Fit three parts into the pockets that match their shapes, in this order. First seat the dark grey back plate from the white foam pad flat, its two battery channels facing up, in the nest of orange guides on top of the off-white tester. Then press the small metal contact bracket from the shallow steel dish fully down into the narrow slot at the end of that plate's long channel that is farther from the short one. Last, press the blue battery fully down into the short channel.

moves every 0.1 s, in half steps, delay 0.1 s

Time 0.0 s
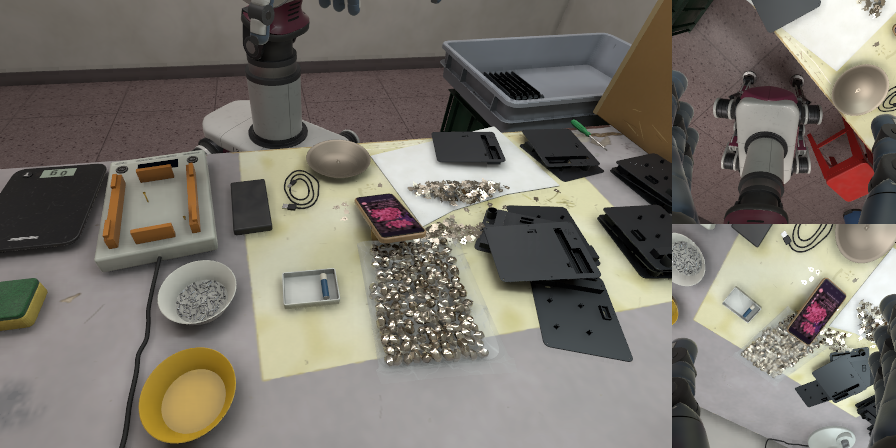C546 R491535368500600500555500583126t500425645i523574647m500574647r477574647e419508378 L553542441500600500445500417126t500576645i523426647m500426647r477426647e570487519

hold
R521518515500496500500 L511500523
R554544539500490498500 L530500558
R577562557498486498500 L545500585
R582566563498486498500 L548500593
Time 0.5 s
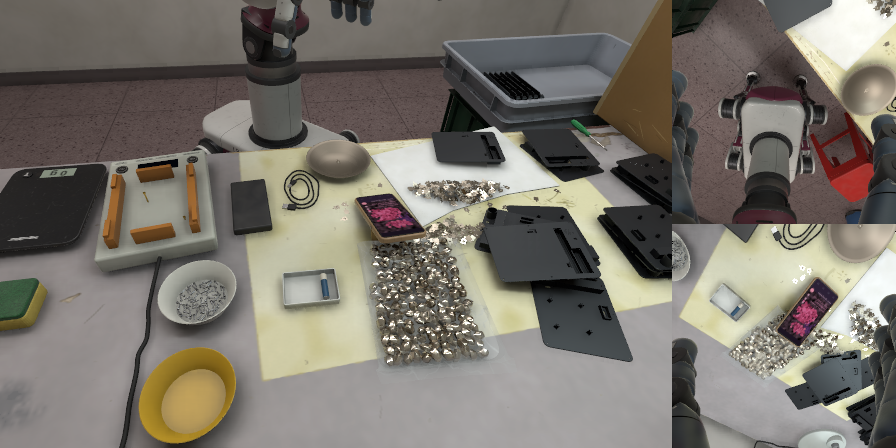C546 R501543375500600499550500586126t500425645i523574647m500574647r477574647e424506377 L558543451500600499445500417126t500576645i523426647m500426647r477426647e575487529

R582568561500486498500 L546500591
R582568561500484496500 L546500589
R584568561500484496500 L546500591
R582568561500484496500 L546498591
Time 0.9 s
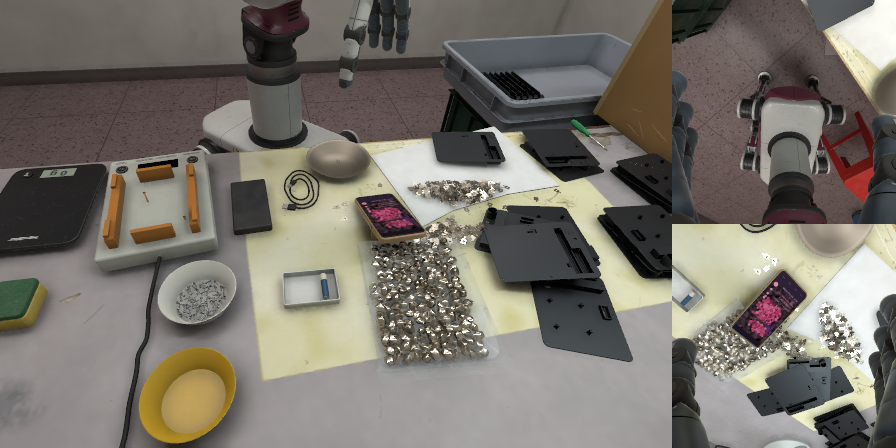C546 R518557387501600499541501591126t500425645i523574647m500574647r477574647e438502376 L568543470500600499445499417126t500576645i523426647m500426647r477426647e581489549

R582568561500484496500e586500499 L544498591
R582568561500484494500 L546500589
R584570561500486494500 L547500589
R584568561500486496500 L547500589
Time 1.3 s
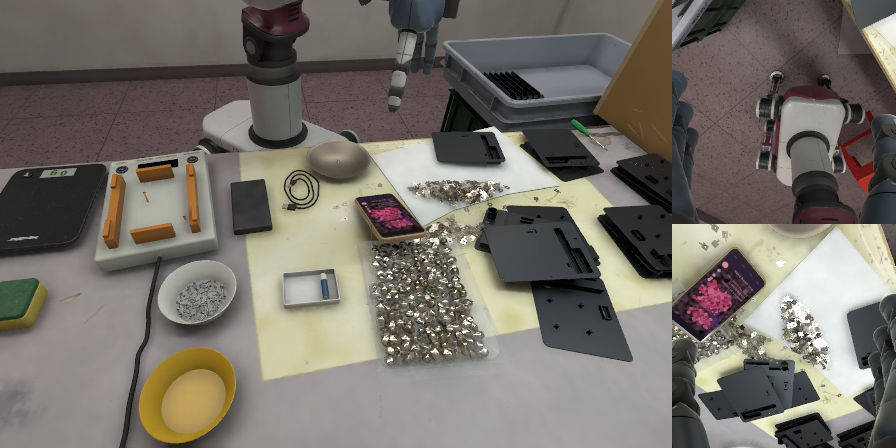C546 R535571400503600499531500595126t500425645i523574647m500574647r477574647e457502378 L578543488500600499445499417126t500576645i523426647m500426647r477426647e583494568

R582568561500484496500 L534500568
R582568561500484496500 L516500533
R582570559500484496500
R584568559498486494500
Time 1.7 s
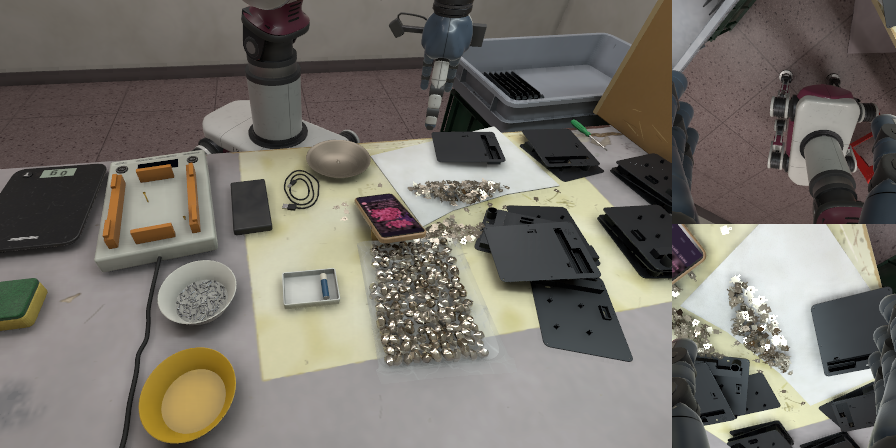C546 R551585412504600499520500598126t500425645i523574647m500574647r477574647e478506383 L582542497500600500445500417126t500576645i523426647m500426647r477426647e583496576

R584568561498486494500e592542540
R584568561498484496500
R584568561500484496500
R584570561500484496500
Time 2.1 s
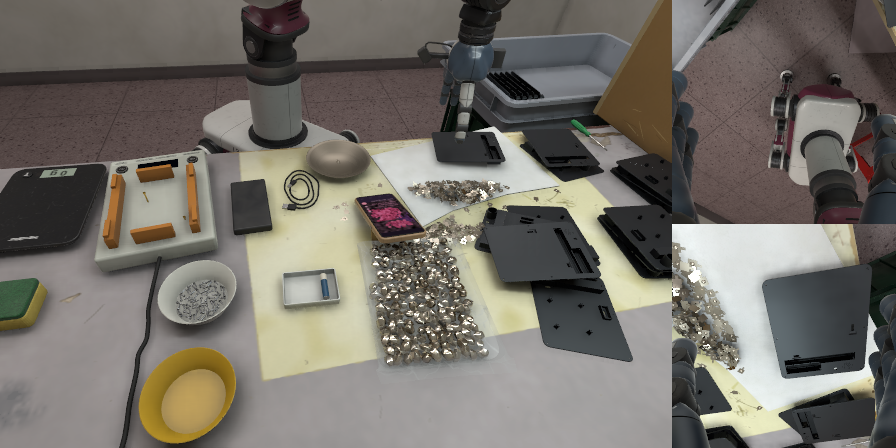C546 R569599425506600499510500600126t500425645i523574647m500574647r477574647e497515393 L582542497500600500445500417126t500576645i523426647m500426647r477426647e582496576

R563552546500488496500
R531524522
L498498500
hold
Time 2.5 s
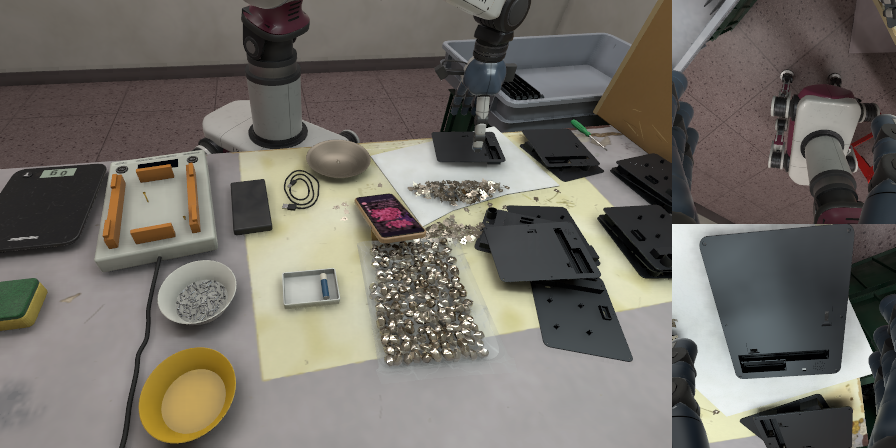C546 R577606431508600500505500600126t500425645i523574647m500574647r477574647e505520399 L582542497500600500445500417126t500576645i523426647m500426647r477426647e582496576

hold
hold
hold
hold
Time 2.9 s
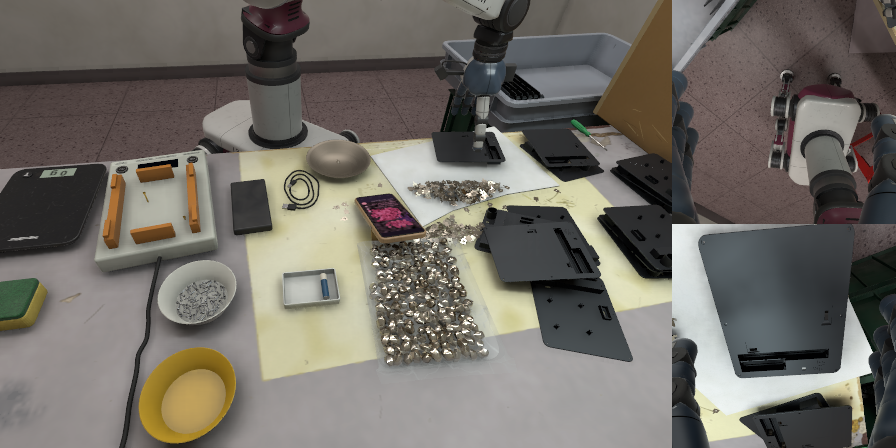C546 R577606431508600500505500600126t500425645i523574647m500574647r477574647e505520399 L582542497500600500445500417126t500576645i523426647m500426647r477426647e582496576

R500500498
hold
hold
hold
R506524498t500502500i500499500m500499500r500499500
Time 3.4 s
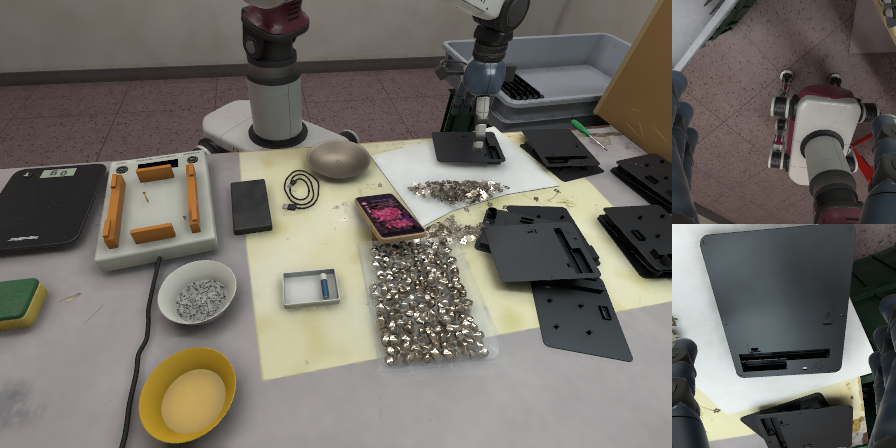C546 R577606431508600500505500600126t500425645i523574647m500574647r477574647e505520398 L582542497500600500445500417126t500576645i523426647m500426647r477426647e582496576

R512546499t500505502i500498501m500498501r500498501
R510550499t500502500i500498500m500498500r500498500
R508538499t500504502i500498501m500498501r500498501
R504528500t500510503i500495502m500495502r500495502
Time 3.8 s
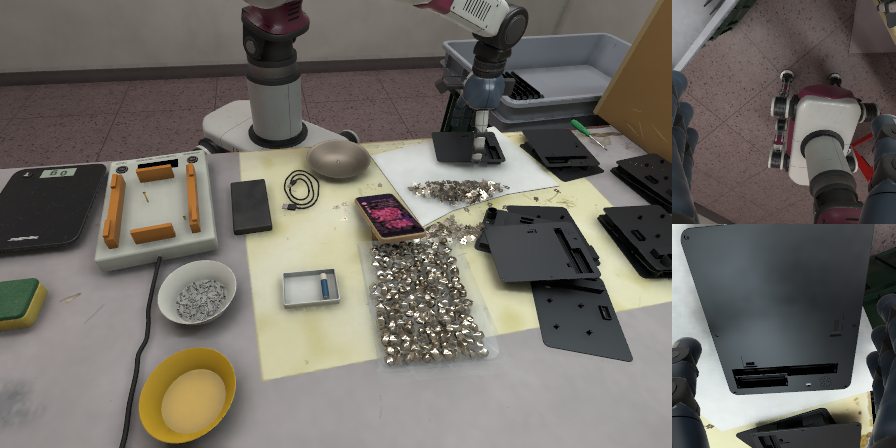C546 R579615430508600500505500600126t500428646i523571647m500571647r477571647e507526400 L582543497500600500445500417126t500576645i523426647m500426647r477426647e582496576

R502524500t500501500i500500499m500500499r500500499
R500516500t500504501i500498500m500498500r500498500
Rt500507502i500497501m500497501r500497501
Rt500506501
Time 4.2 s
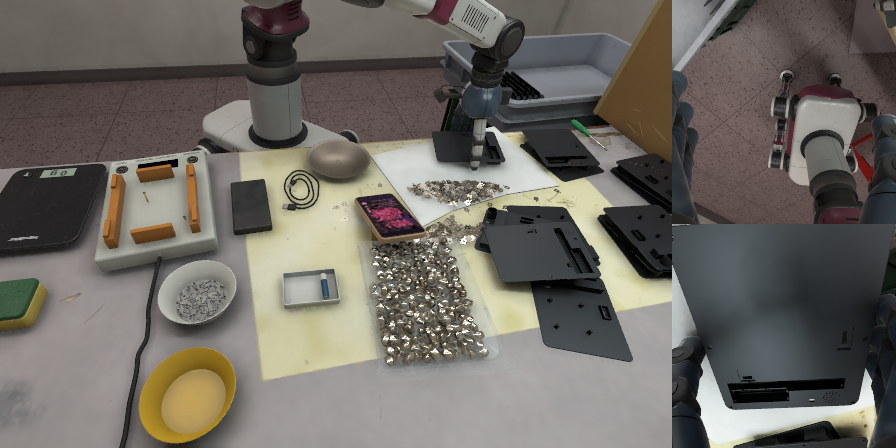C546 R579618430508600500505500600120t500432647i523569648m500569648r477569648e508528400 L582542497500600500445500417126t500576645i523426647m500426647r477426647e582496576

R500500500t500504501i500497501m500497501r500497501
Rt500502500i500498500m500498500r500498500
Rt500501500
Rt500501500i500499500m500499500r500499500
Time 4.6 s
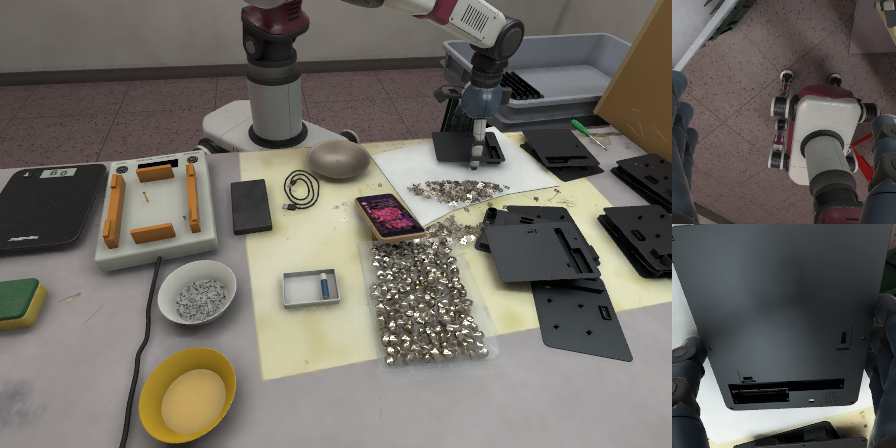C546 R579618430508600500505500600117t500433647i523568648m500568648r477568648e508528400 L582542497500600500445500417126t500576645i523426647m500426647r477426647e582496576

R500502502t500500499i500500499m500500499r500500499
Rt500499499i500501499m500501499r500501499
Rt500499499
Ri500500499m500500499r500500499
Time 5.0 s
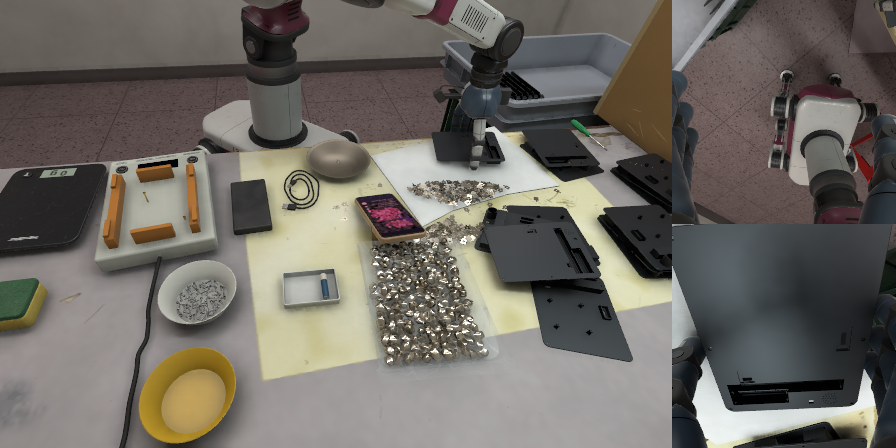C546 R579618431508600500505500600119t500432646i523569647m500569647r477569647e508528401 L582542497500600500445500417126t500576645i523426647m500426647r477426647e582496576

Rt500499499
hold
Ri500499500
Rt500501500
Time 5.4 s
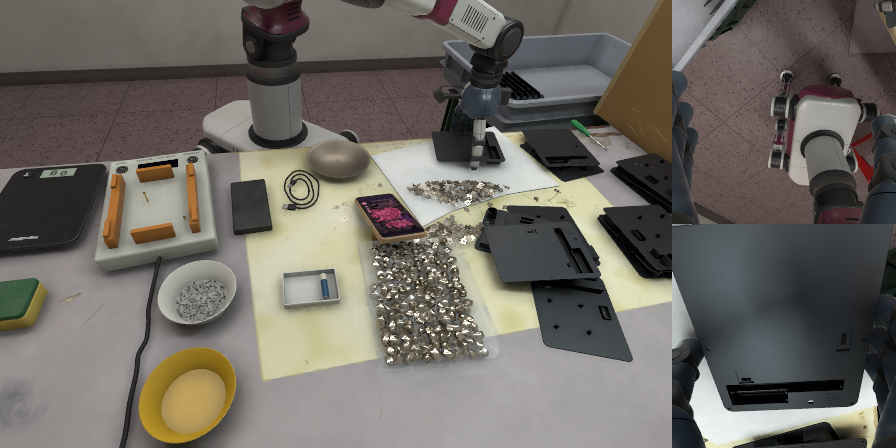C546 R579618431508600500505500600120t500431645i523568646m500568646r477568646e508528401 L582542497500600500445500417126t500576645i523426647m500426647r477426647e582496576

Rm500499500r500499500
Rt500503501i500498501m500498501r500498501
hold
hold
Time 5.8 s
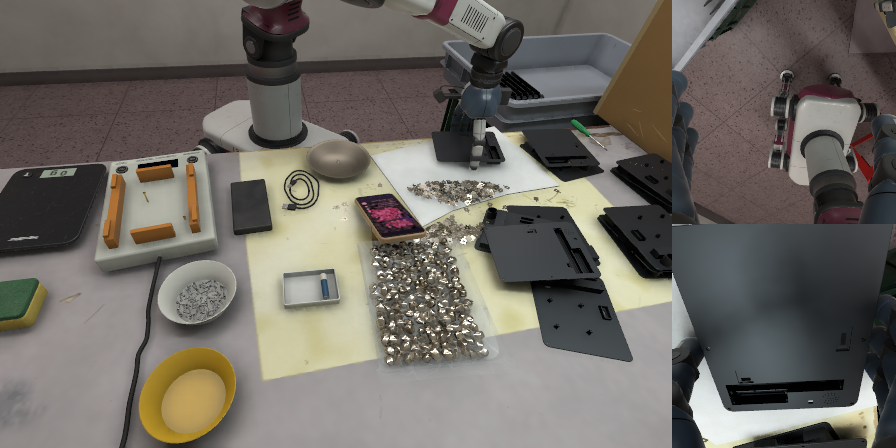C546 R579618431508600500505500600118t500432646i523568647m500568647r477568647e508528401 L582542497500600500445500417126t500576645i523426647m500426647r477426647e582496576

hold
hold
Rt500502500
hold
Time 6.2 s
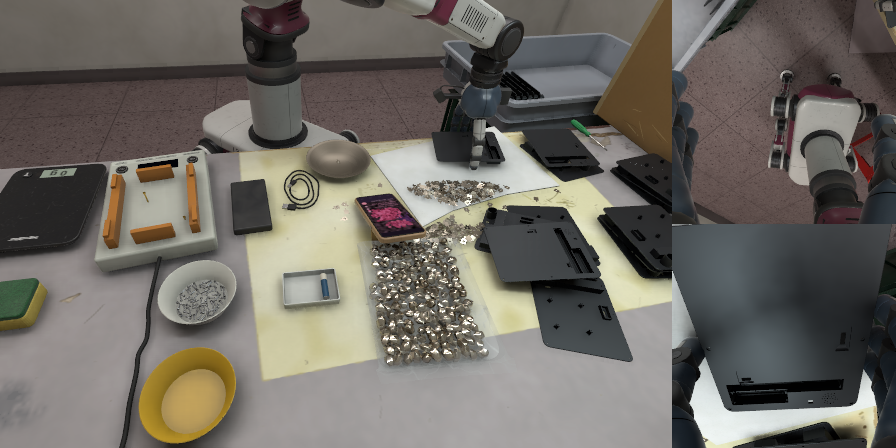C546 R579618431508600500505500600118t500432646i523567647m500567647r477567647e508528401 L582542497500600500445500417126t500576645i523426647m500426647r477426647e582496576

hold
hold
hold
hold
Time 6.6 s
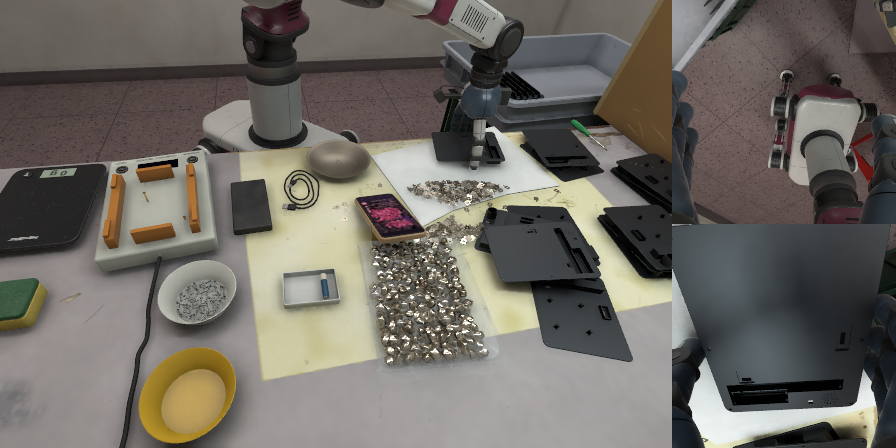C546 R579618431508600500505500600117t500433645i523567647m500567647r477567647e508528401 L582542497500600500445500417126t500576645i523426647m500426647r477426647e582496576

hold
hold
hold
hold
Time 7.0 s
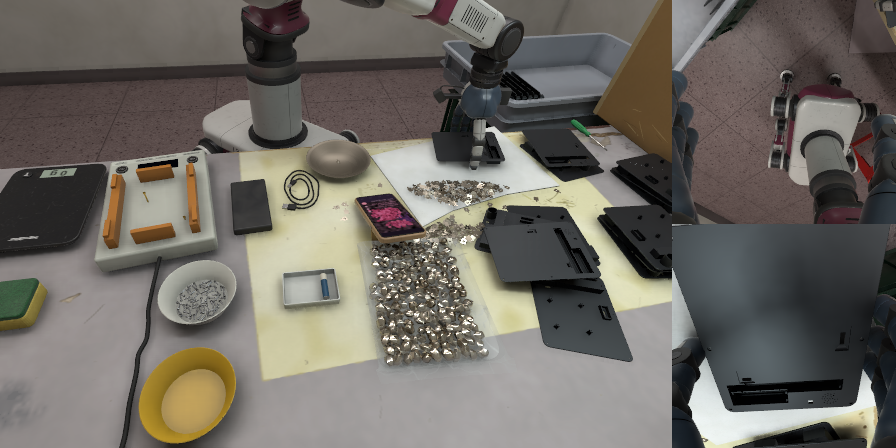C546 R579618431508600500505500600117t500433645i523567647m500567647r477567647e508528401 L582542497500600500445500417126t500576645i523426647m500426647r477426647e582496576

hold
hold
hold
hold
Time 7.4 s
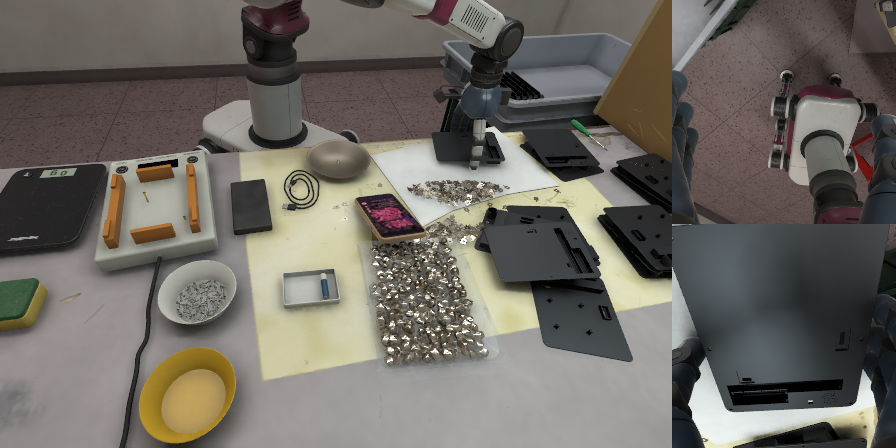C546 R579618431508600500505500600117t500433645i523567647m500567647r477567647e508528401 L582542497500600500445500417126t500576645i523426647m500426647r477426647e582496576

hold
hold
hold
hold
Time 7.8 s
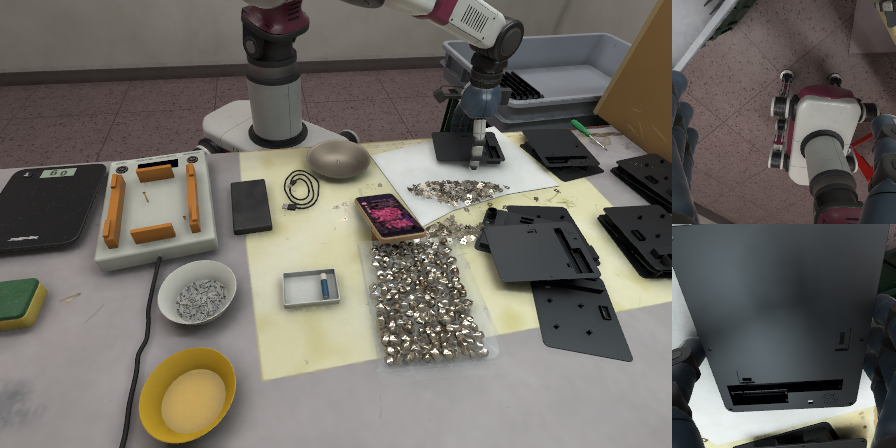C546 R579618431508600500505500600117t500433645i523567647m500567647r477567647e508528401 L582542497500600500445500417126t500576645i523426647m500426647r477426647e582496576

hold
hold
hold
hold
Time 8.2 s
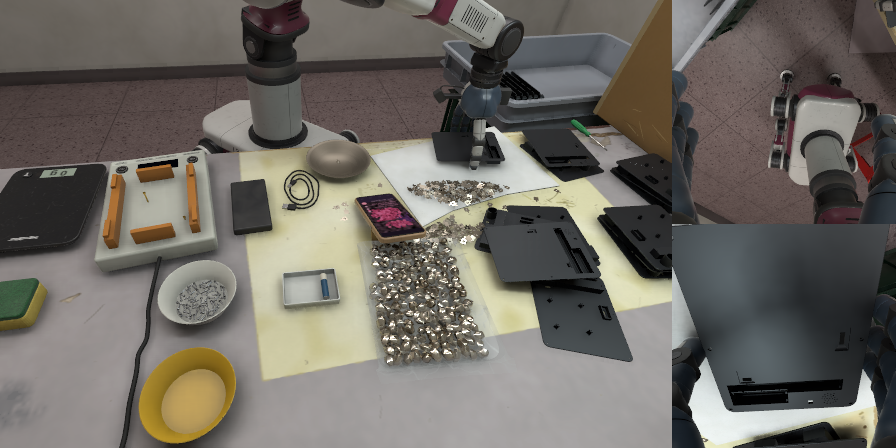C546 R579618431508600500505500600117t500433645i523567647m500567647r477567647e508528401 L582542497500600500445500417126t500576645i523426647m500426647r477426647e582496576

hold
hold
hold
hold
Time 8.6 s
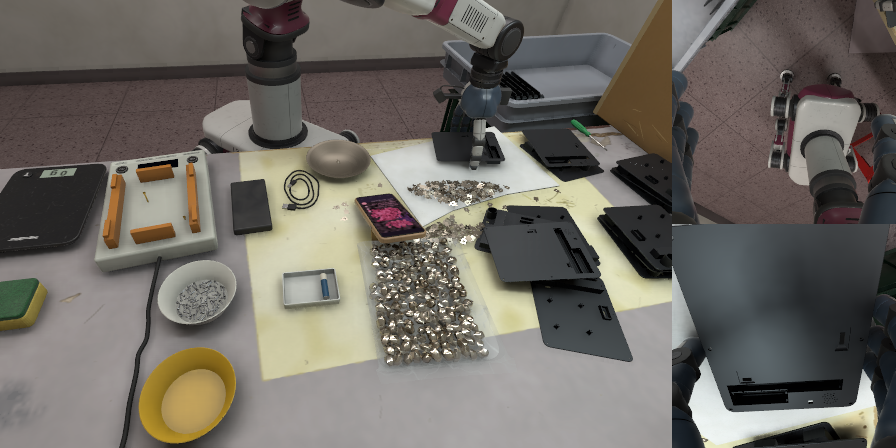C546 R579618431508600500505500600117t500433645i523567647m500567647r477567647e508528401 L582542497500600500445500417126t500576645i523426647m500426647r477426647e582496576

hold
hold
hold
hold
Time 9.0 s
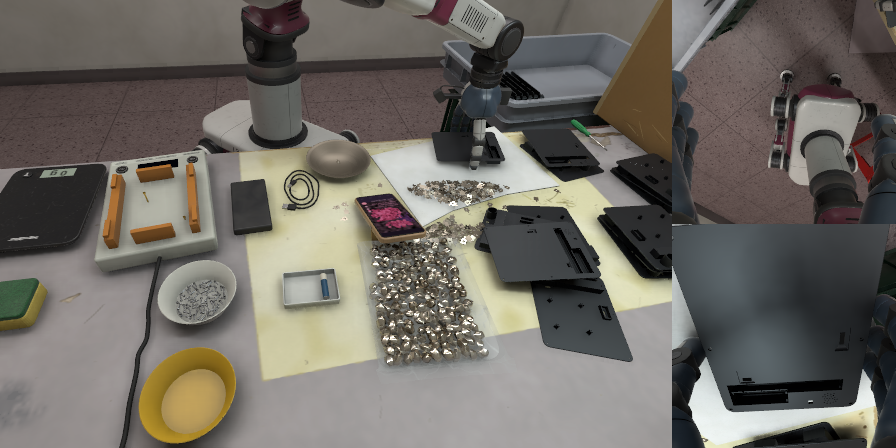C546 R579618431508600500505500600117t500433645i523567647m500567647r477567647e508528401 L582542497500600500445500417126t500576645i523426647m500426647r477426647e582496576

hold
R502494500
R500486500
R500476500
